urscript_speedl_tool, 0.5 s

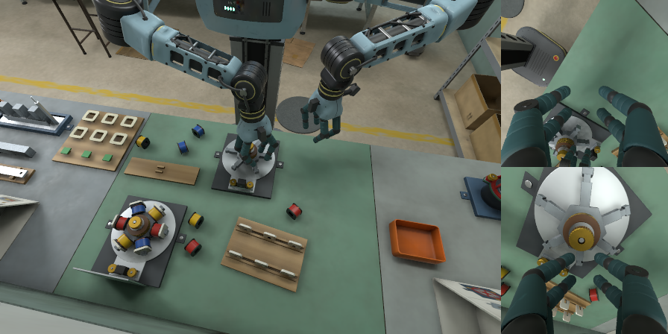R 20 565 389, 9 98 -18, 90 0 45, 26, tips 19 -21 131, 19 22 131, -19 21 131, -19 -21 131. L 189 533 456, 0 100 0, 42 0 -91, 38, tips 19 27 131, 19 -27 131, -19 -27 131, -19 27 131. Base. Camera 647, 0 85 53, 100 0 0

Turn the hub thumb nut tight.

speedl(in_tool([0.066, -0.025, -0.015, 0.00, 0.00, 0.00]), a=5) # right
rq_move(200) # right
set_thumb([0.000, 0.000, 0.000]) # right
set_index([0.000, 0.000, 0.000]) # right
set_middle([0.000, 0.000, 0.000]) # right
set_ring([0.000, 0.000, 0.000]) # right
speedl(in_tool([0.000, -0.004, -0.002, 0.00, 0.00, 0.00]), a=5) # left
rq_move(167) # left
set_thumb([0.000, 0.000, 0.000]) # left
set_index([0.000, 0.000, 0.000]) # left
set_middle([0.000, 0.000, 0.000]) # left
set_ring([0.000, 0.000, 0.000]) # left
set_base([0.001, 0.000, -0.002])
